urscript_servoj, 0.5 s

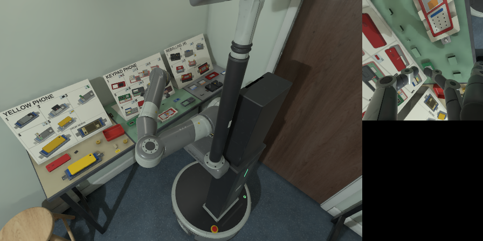R joints -92 89 -106 139 -44 -110 17, 477 167 88, 39 16 -91, -83 49 -27, 11, tips 0 -22 175, 30 123 159, 0 12 177, -30 122 159. Torso joints 661. Base. Camera -309 568 859, 53 -46 -72, -65 -76 0
servoj([-1.6073, 1.5510, -1.8570, 2.4330, -0.7694, -1.9271, 0.3025])
rq_move(237)
set_thumb([0.000, -0.022, 0.175])
set_index([0.030, 0.123, 0.159])
set_middle([0.000, 0.012, 0.177])
set_ring([-0.030, 0.122, 0.159])
set_torso([0.661])
set_base([0.000, 0.000, 0.0000])

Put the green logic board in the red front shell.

servoj([-1.5656, 1.5438, -1.8413, 2.2506, -0.8296, -2.0064, 0.2718])
rq_move(238)
set_thumb([0.000, -0.018, 0.175])
set_index([0.030, 0.124, 0.157])
set_middle([0.000, 0.015, 0.178])
set_ring([-0.030, 0.126, 0.156])
set_torso([0.659])
